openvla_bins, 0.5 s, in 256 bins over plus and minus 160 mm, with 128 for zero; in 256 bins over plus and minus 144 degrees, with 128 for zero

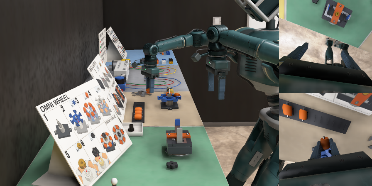R 53 -17 2099, -1 97 25, -47 -22 86, 26. L 276 -4 1469, 2 97 25, -12 -25 96, 110. Base. Camera 1454, -2 -97 -25

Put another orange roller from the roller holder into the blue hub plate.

171 133 164 128 105 121 43 128 128 128 128 128 128 255 128 128 128
